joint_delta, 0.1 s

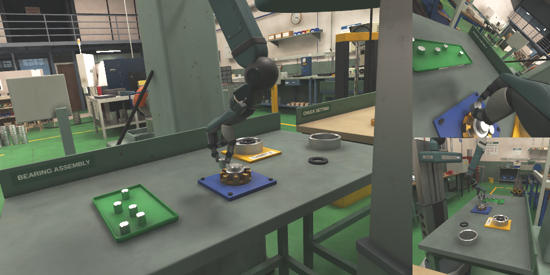R joints -36 76 128 -62 0, 325 215 93, 0 0 -100, 80 59 0, 5, tips 15 33 124, 15 62 125, 6 45 64. Torso joints 969. Base. Camera -348 425 318, 94 -24 -23, -27 -96 -9

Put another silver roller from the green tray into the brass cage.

R522526494480498495t502515495i502486495m500500500 B500500500
